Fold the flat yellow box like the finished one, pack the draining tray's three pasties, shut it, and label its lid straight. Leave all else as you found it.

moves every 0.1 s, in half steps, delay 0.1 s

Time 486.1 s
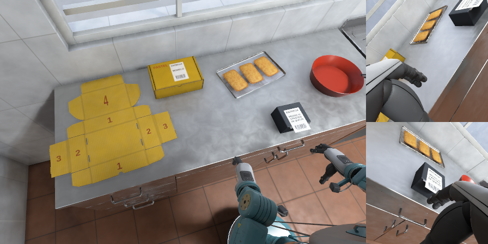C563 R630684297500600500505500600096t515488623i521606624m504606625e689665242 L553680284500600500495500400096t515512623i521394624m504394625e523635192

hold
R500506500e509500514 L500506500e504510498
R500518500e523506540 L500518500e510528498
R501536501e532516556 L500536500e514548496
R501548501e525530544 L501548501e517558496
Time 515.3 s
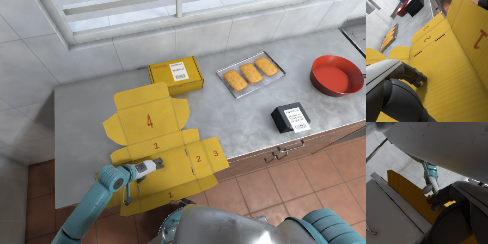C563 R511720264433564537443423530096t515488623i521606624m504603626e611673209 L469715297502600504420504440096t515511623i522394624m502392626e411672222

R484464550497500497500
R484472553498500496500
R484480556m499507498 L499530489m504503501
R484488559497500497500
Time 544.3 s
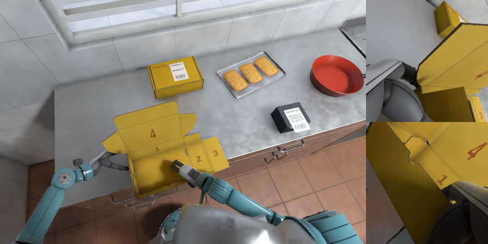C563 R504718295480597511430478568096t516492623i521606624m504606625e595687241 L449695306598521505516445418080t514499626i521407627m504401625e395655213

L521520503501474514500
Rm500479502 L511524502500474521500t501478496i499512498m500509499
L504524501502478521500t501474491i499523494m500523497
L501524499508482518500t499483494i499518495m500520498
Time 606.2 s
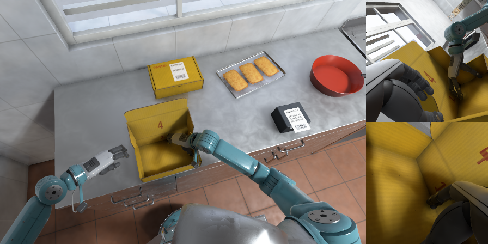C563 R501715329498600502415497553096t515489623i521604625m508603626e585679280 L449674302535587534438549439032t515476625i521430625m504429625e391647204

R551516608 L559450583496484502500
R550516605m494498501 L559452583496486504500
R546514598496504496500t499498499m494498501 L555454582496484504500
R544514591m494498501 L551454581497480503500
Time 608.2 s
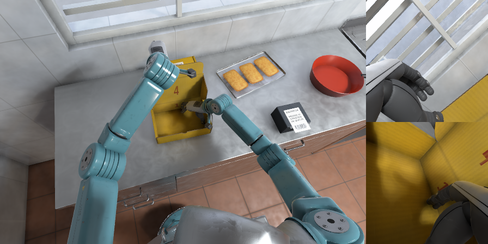C563 R516715366498600503416497555096t516488622i521604625m504607625e581666297 L483632375491594533524534409032t515476625i521430625m504429625e451629285

Rm499498502
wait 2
R506532497
hold
L498504509
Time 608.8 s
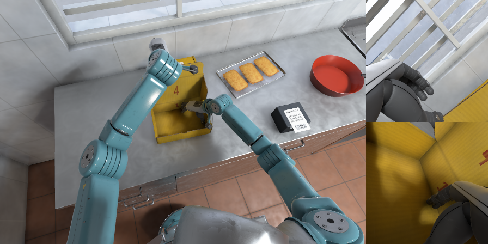C563 R516715366498600503417497555096t516489622i521604625m504607625e582666297 L483632376490594533526535410032t515476625i521430625m504429625e452626286

Rt499505501 L496506510
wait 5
Rm499497501
Rt499505501
hold
hold
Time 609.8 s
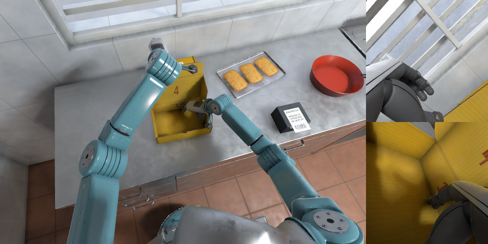C563 R516715366498600503417497555096t516488622i521604625m504607625e582666297 L483633376491594533526534410032t515476625i521430625m504429625e452626286

Rt498505501
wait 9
Rm499496501
hold
hold
Rt498506501
Rm499496502
hold
hold
hold
hold
hold
hold
hold
Rm499495502
hold
hold
hold
hold
hold
hold
hold
Rm500495502 L480520504500506500500e467508495
L466538502503510500500t500496500i500503500m500503500e443522489
L469552502504508501500t500494500i500505500m500505500
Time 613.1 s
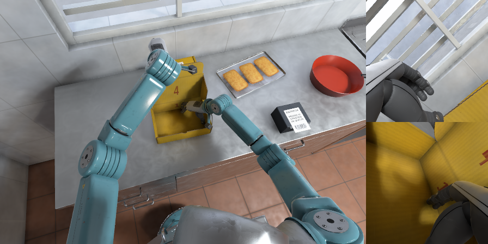C563 R516715366498600503417497555096t515488622i521604625m504607625e581666297 L482634376491594534524535409032t515476625i521430625m504429625e450627286

L489554501506504500500i500505500m500505500
L500548503507502501500t500495500i500505500m500505500
L500540503507500501500t500496500i500505500m500505500
L499526504t500496500i500505500m500505500
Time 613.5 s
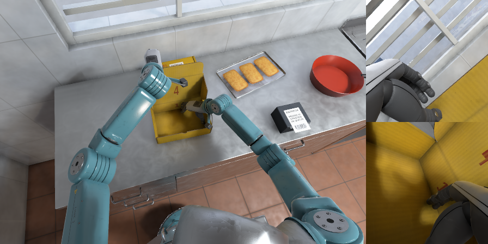C563 R516715366498600503417497555096t515488622i521604625m504606625e581666297 L478643376492592538520539410021t515471625i521435625m504435625e443634283

Lt500495500i500506500m500505500
Lt500495500i500506500m500505500
Rm499495501 L500502503501500501500t500495500i500506500m500505500
L501504499514500505500t500495500i500506500m500505500
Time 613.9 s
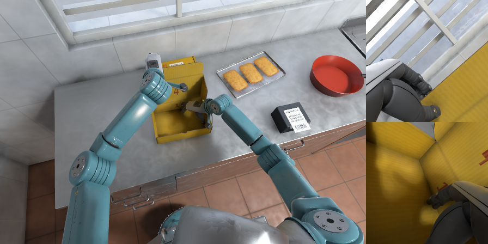C563 R516715366498600503417497555096t515488622i521604625m504606625e581666297 L478646376491591540520541411009t515465625i522442626m504441625e442637282

L501508493529500507500t500495500i500506500m500506500
L504510487536500508500t500499500i500502500m500506500
L502512486536500508500t500492497i499507497m500502499
L502516486536500508500t502480492i498516493m501503497e479540473
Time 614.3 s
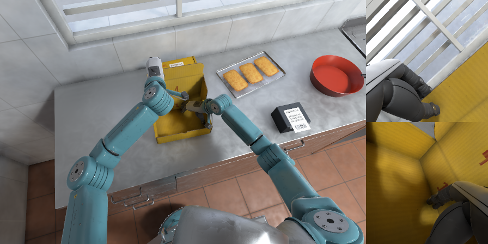C563 R516715366498600503417497555096t515488622i521604625m504606625e581666297 L478646374488583555518556419004t515464626i522443627m504447626e439643279

L503520484539500508500t503469486i497522490m501507495e482540473
L506524478539500508500t504469485i498522489m501509494
L506530473537500510500
Rm500495502 L507544471537500510500
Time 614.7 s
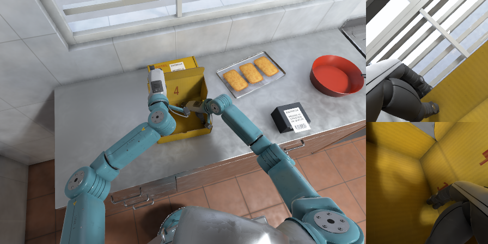C563 R516715366498600503417497555096t515489622i521604625m504607625e581666297 L479647370483564575515577437000t516461624i523447625m504447625e435651273

L506558473537500510500
L503570481536500508500
Rt499505501 L501578490533500508500t503481491i500516493m500508496
Rm500494502 L501572496527500506500t501493497i500505498m500503499e518526484
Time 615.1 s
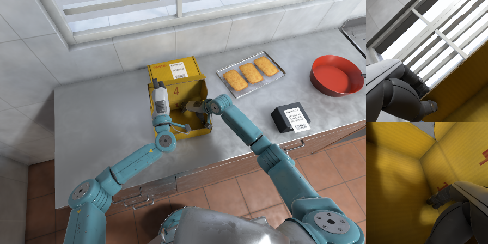C563 R516715366498600503417497555096t515489622i521604625m504607625e581666297 L481654363480540589509591461000t515458623i520447625m504446624e435661266

L501562499520500505500t500500499i500499500m500499501e519516493
L501552501510500504500t500499499i499498500m500498501
L502546504t500500499i499498500m500499500
L500542508496500499500t500500499m500500499
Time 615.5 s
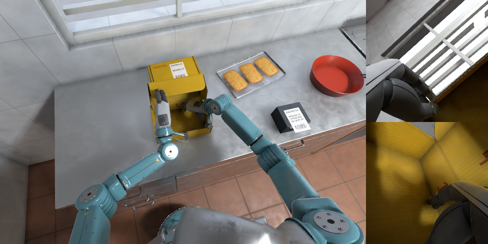C563 R516715366498600503417497555096t515489622i521604625m504607625e581666297 L481664361479524595506597477005t515462624i520443626m504442626e438665263

L498542511491500498500t500504500i499497499m501498498
Rt499505501m500494502 L497540516489500498500t500509500i500493498m501495498
L497538521487500496500t500510500i501493498
L494532524487500496500t500507500m501498498
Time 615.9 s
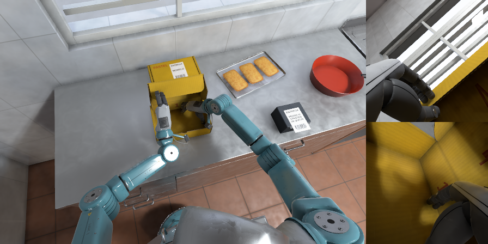C563 R516715366498600503417497555096t515489622i521604625m504607625e581666297 L481671362479527594506596474017t515467624i519436626m504433626e440667263

L495526520487500499500t500502501i502498500m500502498
Rt499505501 L500498497490500499500i501501501
R504524496 L504466471m500505499
R494488486m499494502 L506446454491504498500i500503501e452496484
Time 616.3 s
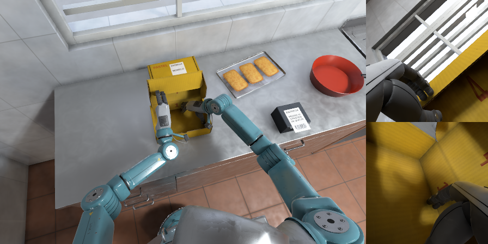C563 R516715366498600503417497555096t515489622i521604625m504607625e581666297 L481674364480533592507594467028t515473624i521431625m504430624e440667263

R482446478 L502442450486510498500t500504500i500497500m500499500
R477408471497498497500t500500501m500496501 L486454447474514498500t500510500i500490500m500491501
R487400464t501497500m500503499 L465472444466512499500t500512499i500485499m500487501
R514418445500496500500t501496500m501505498 L451488444460512499500t500509500i500490500e416468470
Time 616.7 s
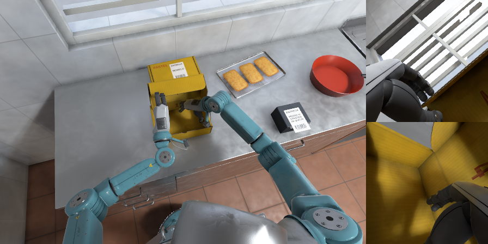C563 R513706362500600501416500555095t514493623i521604625m504601627e583665298 L481663353486544589506590457032t515476625i521429626m505430624e429666258

R542436433t501496499 L445498447455512499500i500496500m500496501e417456473
R563444430 L444500449452512500500i500501500e419448473
R573442437497502500500t500499500m500501500 L444502446452510500500e426442471
R587440452497510500500 L442504448452510500500
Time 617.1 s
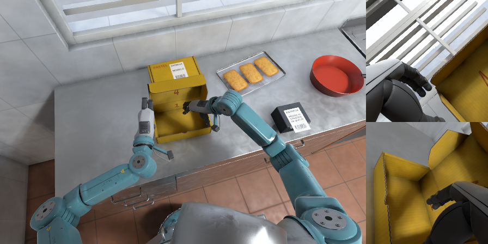C563 R520690350500600501416499554096t515488623i521604625m504606625e594665295 L471663341493569572502572431050t514485625i521420625m505421626e412657252

R596436466497516500500 L442504448452510500500
R602434474497518500500 L442504448450512501500
R602434474499520499500 L442504448450512501500
R602434474499520499500 L442504450452510500500
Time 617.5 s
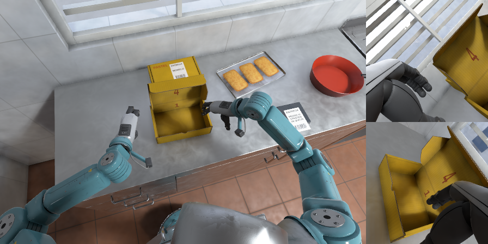C563 R539677341500600501421499562096t515488623i521604625m504606625e611661290 L459664329497589545496545411050t515485625i521421625m505421626e398644245

R595438476500518500500 L444506449452510500500
R563460484499512501500 L444506449452510500500
L447506452455510499500
R503498500499500499500 L466504469469506499500
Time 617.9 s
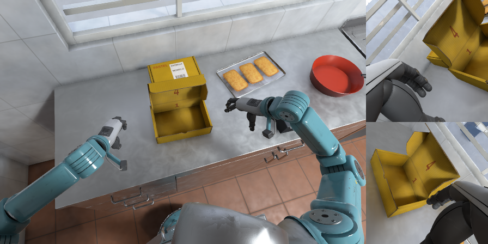C563 R557665337500600501430499571096t515488623i521604625m504606625e625653284 L447665317499599513488513402050t515485625i521421625m505421626e391633238

hold
hold
R501502501
hold
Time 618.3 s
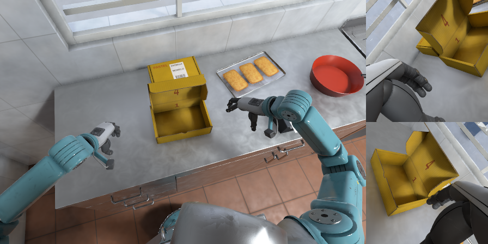C563 R558665337500600500430500571096t515488623i521604625m504606625e626652284 L443665313500600500486500401050t515485625i521421625m505421626e389630236

hold
hold
L500498497
R501500499 L500498494
hold
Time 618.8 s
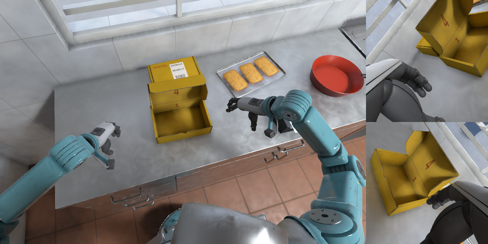C563 R558665337500600500430500571096t515488623i521604625m504606625e626653284 L443665312500600500486500401050t515485625i521421625m505421626e389630236

hold
hold
R500504500 L501504501
R500516500e510502501 L501516501e501524501
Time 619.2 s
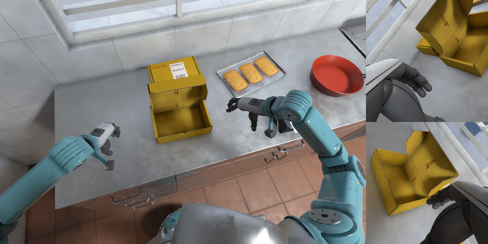C563 R558665337500600500430500571096t515488623i521604625m504606625e626652284 L442665312500600500486500401050t515485625i521421625m505421626e389630236

R500534500e516512503 L500532500e502552504
R499548501e516526503 L500548500e503572506
R500556503e513532501 L500556503e504576504
R500556500e511532499 L500556500e503572503
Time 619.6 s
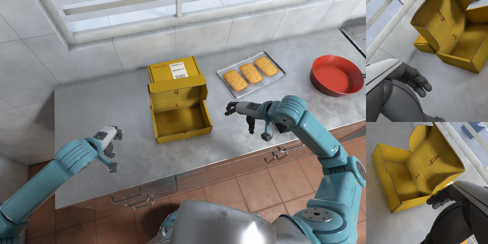C563 R557673337500600500430500571096t515488623i521604625m504606625e628655284 L443673312500600500486500401050t515485625i521421625m505421626e389639236

R500548500e511532502 L500548500e502566504
R500546500e510532504 L500546500e503564506
R500542500e510530504 L500544500e503562506
R501536499e510526507 L500536500e502558507
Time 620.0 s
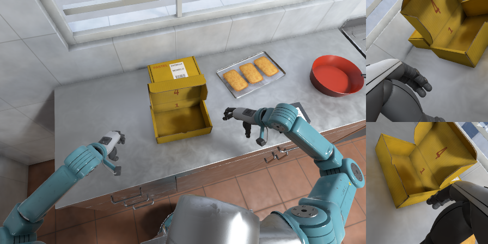C563 R558683337500600500430500571096t515488623i521604625m504606625e631662284 L443684312500600500486500401050t515485625i521421625m505421626e390653237

R501520499e509516508 L500520500e502548510
Re506504505 L501506499e503528506
L501498499e501510501
hold
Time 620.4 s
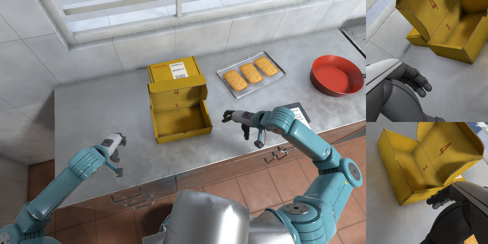C563 R558687337500600500430500571096t515488623i521604625m504606625e632666285 L443687312500600500486500401050t515485625i521421625m505421626e390663239

R500502500
hold
hold
B500495503
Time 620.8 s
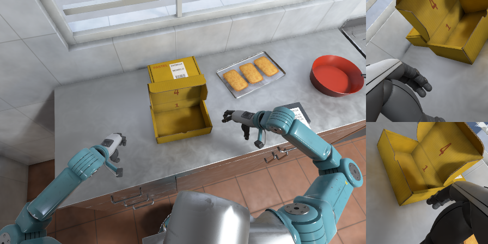C563 R558687337500600500430500571096t515488623i521604625m504606625e632666285 L443687312500600500486500401050t515485625i521421625m505421626e391663239

B499486510
B498474518
B497462525
B497453531
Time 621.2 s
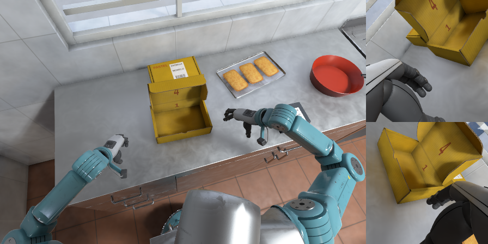C563 R560687339500600500427500568096t515488623i521604625m504606625e636666289 L446687310500600500490500401050t515485625i521421625m505421626e396663236

B497446536
B496440539
B496436542
B497435544
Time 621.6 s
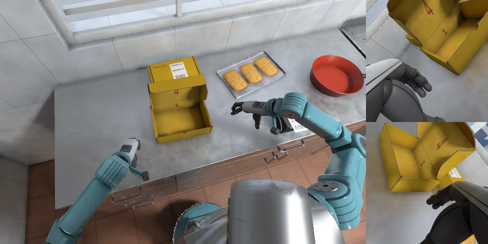C563 R571687349500600500420500560096t515488623i521604625m504606625e650666306 L461687307500600500501500400050t515485625i521421625m505421626e417663228

B497435543
B497438541
B497443539
B497449535
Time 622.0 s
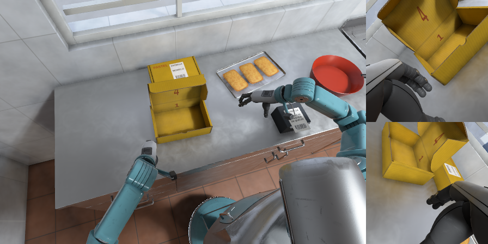C563 R581687361500600500413500549096t515488623i521604625m504606625e665666329 L477687305500600500514500401050t515485625i521421625m505421626e444663221

B497457529
B498467522
B498477515
B499489507
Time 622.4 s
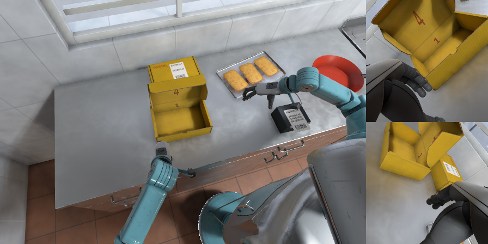C563 R586687369500600500409500541096t515488623i521604625m504606625e674666346 L488687305500600500522500402050t515485625i521421625m505421626e463663218

hold
hold
hold
hold
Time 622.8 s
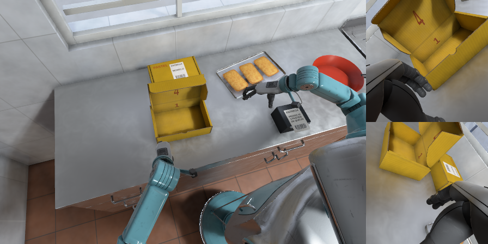C563 R586687369500600500409500541096t515488623i521604625m504606625e675666348 L488687305500600500523500403050t515485625i521421625m505421626e466663218

hold
hold
hold
Rt500499500i500504499
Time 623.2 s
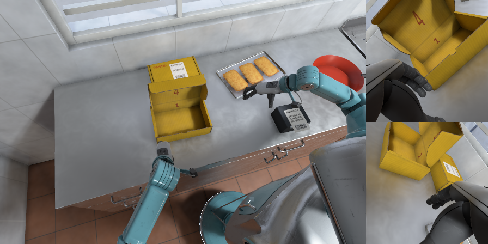C563 R586687369500600500409500541096t515488623i521604625m504606625e675666348 L488687305500600500523500403050t515485625i521421625m505421626e466663218

Rt500492497i500511495m500505497
Rt499485492i500517491m500512493
Rt500480486i500520486m500520486
Rt501482486i500516487m500515489
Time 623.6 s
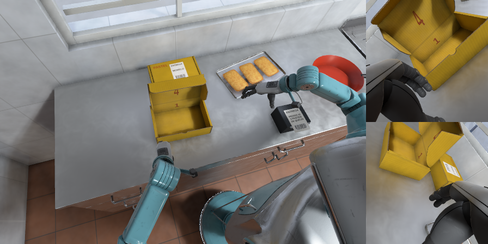C563 R586687369500600500409500541096t515478619i521617619m504614621e675666348 L488687305500600500523500403050t515485625i521421625m505421626e466663218

Ri500510490m500510491
Rt499495495m500507494
hold
Rt500500499i500500501m500501500
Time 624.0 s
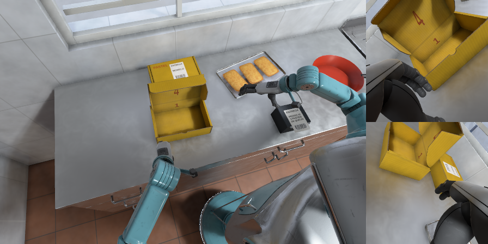C563 R586687370500600500409500541096t515464607i521629607m504628609e675666348 L488687305500600500523500403050t515485625i521421625m505421626e466663218

R495498523501508499500t500505504i500495504m500496504 L494492495500498500500
R489496557503520497500 L485482484500494500500
R483494579503530497500t500504504i500494505m500495504 L476474479500490500500
R482494586506534497500t500502503i500496504m500496503 L475474477500488500500
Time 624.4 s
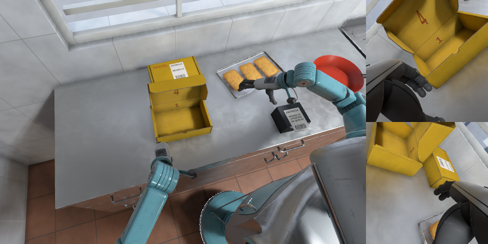C563 R585686377501600501413501549096t515468610i521625610m504626612e672667350 L486685303500600500525500403050t515485625i521421625m505421626e466662216

R482492586506534497500t500502503 L476472476500490500500
R482492589506532497500t500503502 L476472476500490500500
R482492589506532497500i500496502m500498501 L476472476500490500500
R480494587507532495500t500501500i500499500m500500501 L476474476500490500500
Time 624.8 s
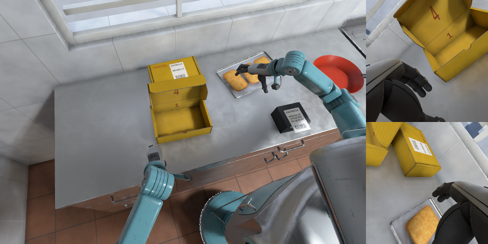C563 R581685395504600503427501568096t515470613i521622614m504623615e660668355 L481679298500600500533500406050t515485625i521421625m505421626e465658212

R482494586507534495500t500501500i500498501m500499500 L473472476500488500500
R483494587506534497500t500505503i500496502m500498501 L476474476499488499500
R486494566506524497500t500509505i500493503m500496501 L481480483
R493498531504512498500t500507504 L491490492500498500500
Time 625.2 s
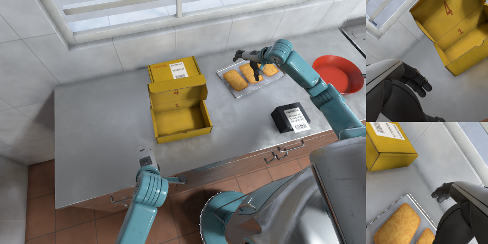C563 R577684413508600505445501583096t515473614i521618616m504621615e647666360 L476673293500600500540500408050t515485625i521421625m505421626e464653207

Rt500496498i500505497m500502499
Ri500507497
hold
R500510503
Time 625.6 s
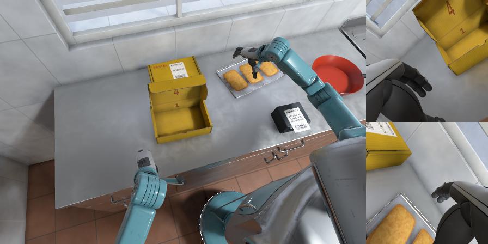C563 R577683415509599506447500585096t515473614i521621614m504621615e644666361 L475672292500600500540500408050t515485625i521421625m505421626e464652205

R496544513
R494580522
R491596524
R491594524500502500500
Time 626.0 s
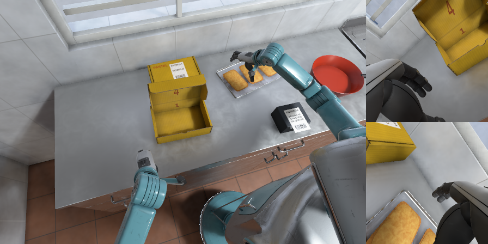C563 R576695418509599506447500585096t515471613i521622614m504622615e644669359 L475672292500600500540500408050t515485625i521421625m505421626e464652205

R494586516
R498576509
R499566504
R500556503
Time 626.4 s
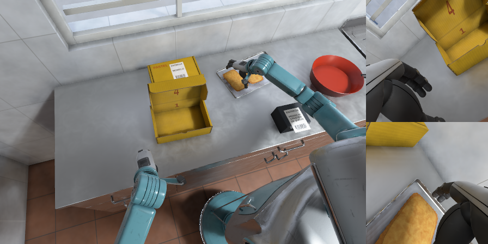C563 R575712421509599505448500585096t515471613i521622614m504622615e642675356 L475672292500600500540500408050t515485625i521421625m505421626e464652206

R500532500
hold
hold
Rt500503502i500496502m500497502
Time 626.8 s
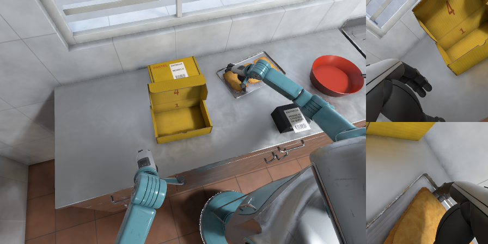C563 R575717421509599506448500585096t515471613i521622614m504622615e642677355 L475672292500600500540500408050t515485625i521421625m505421626e464652206

Rt500508505i500491506m500492506
Ri500499501m500501500
Rt500504502i500498501m500499500
Rt501505502i500497501m500499499
Rt501506502i500494502
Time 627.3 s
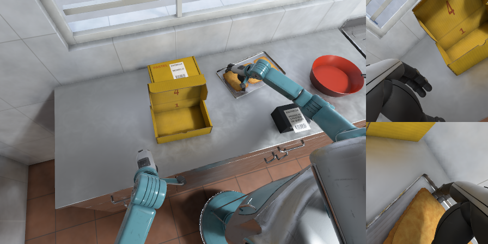C563 R575717421509599506448500585096t515475616i521619616m504621616e642677355 L475672292500600500540500408050t515485625i521421625m505421626e464652205

Rt500507503i500494503m500497501
Rt500507503i500494503
hold
Rm500498501
Ri500494503
Rt501507503i500493503m500498501
R501498501
R501488501
R500460500
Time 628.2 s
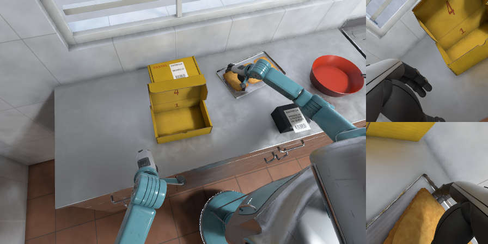C563 R575717421509599506448500585096t515477617i521617617m504618617e642677355 L475672292500600500540500408050t515485625i521421625m505421626e464652205

R500424500
R498404496
R497404489e501462520
R491422468500496500500
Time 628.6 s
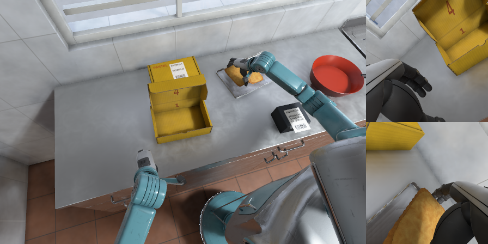C563 R575704421509599506448500585096t516477617i521617617m504617617e642673357 L475672292500600500540500408050t515485625i521421625m505421626e464652206

R486440444500494500500
R480462417499492499500
R475480394499490499500
R470494378499488499500t499506502i500493503m500498501
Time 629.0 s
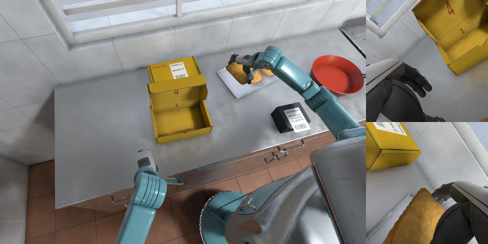C563 R572690410509599506445499583096t515477617i521617617m504617617e643670359 L475672292500600500540500408050t515485625i521421625m505421626e464652205

R468498371497488500500
R470498370497488500500
R468498371499488501500
R467500373499488499500
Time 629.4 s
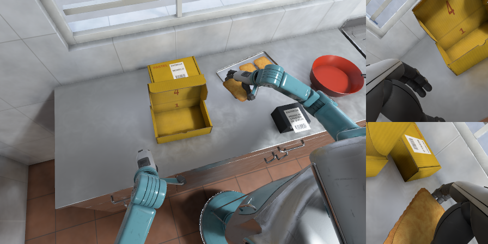C563 R566689384508599507438500578096t515478617i521617617m504617618e643674357 L475672292500600500540500408050t515485625i521421625m505421626e464652205

R463498377499488499500e455506499
R454498390499486499500e453480514
R442498409497482500500e447462522
R427502431497478500500e437468516
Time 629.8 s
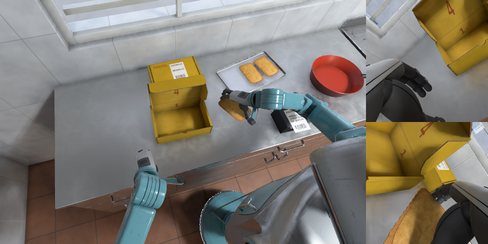C563 R559689360508599508431500572096t515478617i521617617m504617618e634675356 L475672292500600500540500408050t515485625i521421625m505421626e464652205

R414502452497476500500e428482502
R402502468500474500500
R394504480500472500500
R390504487499472501500
